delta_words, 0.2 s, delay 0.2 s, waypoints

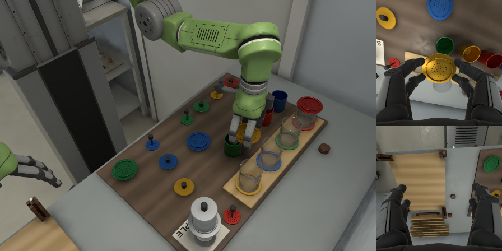R -349 487 277, 0 100 0, 70 0 72, 126, tips 18 -74 147, 18 74 147, -18 74 147, -18 -74 147. L 120 574 508, 0 100 1, 47 -1 88, 57, tips 19 36 146, 18 -37 146, -18 -37 146, -18 36 146. Base. Camera 702, -4 73 68, 100 5 0

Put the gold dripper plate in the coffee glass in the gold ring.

R right 0 tipaway 0 L up 3 near 83 tipnear 1 close 15t500487498i500518497m500518497r500483497 B499500500
